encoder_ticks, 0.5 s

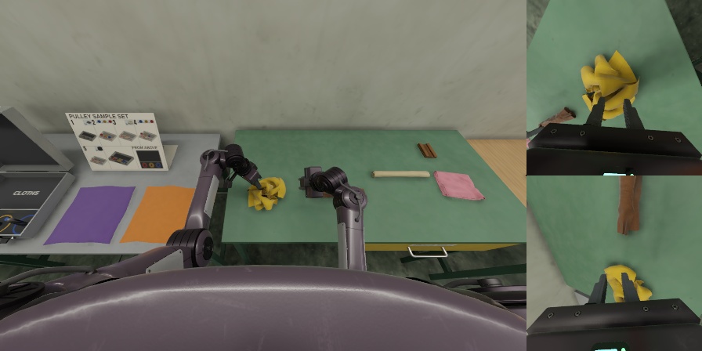R joints -5 -6 9 107 -43 -71 -62, 505 -163 1014, 46 22 -86, -88 -3 -48, 26. L joints 25 -9 4 65 -74 -81 33, 528 34 974, 3 -32 -95, 67 71 -22, 33. Torso joints 943. Base. Head 0 56. Camera 127 -1 1642, 56 0 -83, 0 -100 0
1992,1984,2152,3265,1559,1245,1347,26,2332,1944,2090,2786,1203,1129,2418,33,943,0,0,2048,2047,2686

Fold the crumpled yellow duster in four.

1995,1970,2182,3262,1522,1247,1336,30,2335,1925,2111,2750,1221,1155,2521,28,944,0,0,2048,2047,2686
